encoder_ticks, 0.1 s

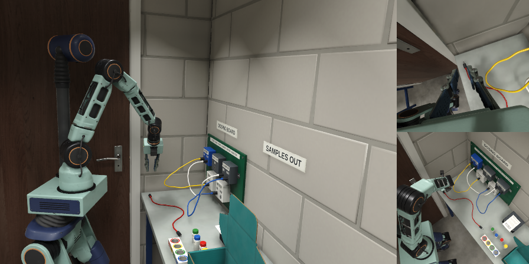R joints -37 18 10 124 44 31 -97, 255 404 192, -14 44 -88, 95 30 -1, 29. Torso joints 389. Base. Camera 588 -1190 700, -5 98 -19, 100 6 4
1624,2256,2164,3460,2545,2405,941,29,389,0,0,2048

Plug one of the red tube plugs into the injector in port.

1661,2350,2206,3461,2601,2340,817,32,389,0,0,2048
